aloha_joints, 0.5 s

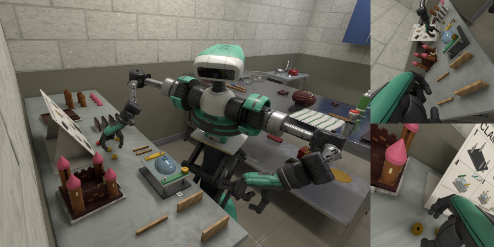R joints 130 73 -124 126 56 -79 90, 485 -305 65, -1 0 -100, 84 -54 0, 49, tips 15 15 124, 24 79 126, 6 79 126, -10 40 66, -22 39 59. L joints 103 82 -80 89 133 -74 -88, 519 366 187, 39 -13 -91, -4 99 -16, 16, tips 17 -26 107, 17 -69 108, 6 -44 74, -10 -40 66, -21 -39 60. Torso joints 206. Base. Camera 987 482 658, -72 -53 -45, -61 79 7
[1.793, 1.424, -1.393, 1.545, 2.318, -1.296, -1.528, 0.16, 0.017, -0.026, 0.107, 0.017, -0.069, 0.108, 0.006, -0.044, 0.074, -0.010, -0.040, 0.066, -0.021, -0.039, 0.060, 2.262, 1.270, -2.161, 2.207, 0.984, -1.384, 1.577, 0.51, 0.015, 0.015, 0.124, 0.024, 0.079, 0.126, 0.006, 0.079, 0.126, -0.010, 0.040, 0.066, -0.022, 0.039, 0.059, 0.206, 0.000, 0.000, 0.000]

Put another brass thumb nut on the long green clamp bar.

[1.794, 1.423, -1.393, 1.543, 2.318, -1.298, -1.528, 0.16, 0.017, -0.025, 0.107, 0.017, -0.069, 0.108, 0.006, -0.044, 0.074, -0.010, -0.040, 0.066, -0.021, -0.039, 0.059, 2.204, 1.251, -2.149, 2.199, 0.947, -1.367, 1.611, 0.51, 0.015, 0.015, 0.124, 0.024, 0.079, 0.126, 0.006, 0.079, 0.126, -0.010, 0.040, 0.065, -0.021, 0.039, 0.059, 0.205, 0.000, 0.000, 0.000]
